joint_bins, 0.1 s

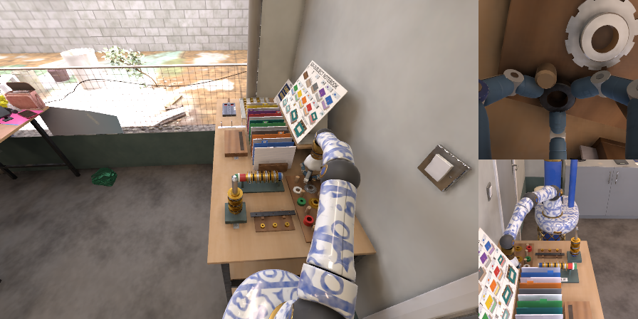R joints 27 69 13 44 -12 70 -100, 649 -233 12, -2 3 -100, 14 99 3, 30, tips 0 -24 132, 19 11 132, -19 10 132. Torso joints 504. Base. Camera 23 147 735, 73 -4 -68, -5 -100 0

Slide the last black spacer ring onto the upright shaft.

128 127 128 128 128 129 128 27 128 128 128 128 128 128 128 128 128 128 128 128 128
